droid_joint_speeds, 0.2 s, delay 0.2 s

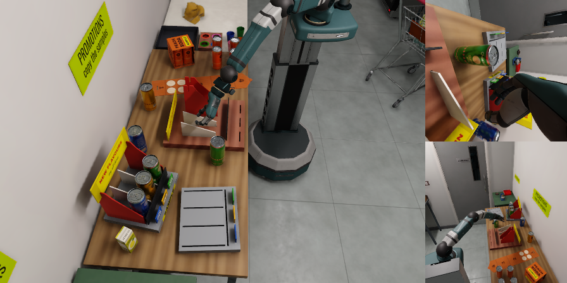R joints 49 69 60 2 -64, 556 -610 1088, -13 -68 -72, 99 -4 -13, 23, tips 15 28 124, 24 66 125, 6 66 125. Torso joints 890. Base. Camera 1504 -581 2110, -62 2 -78, 4 100 -1

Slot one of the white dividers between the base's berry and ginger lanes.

[0.00, 0.00, 0.00, 0.00, 0.00, 0.75, 0.000, 0.000, 0.000, 0.000, 0.000, 0.000, 0.000, 0.000, 0.000, 0.000, -0.021, 0.000, -0.02]
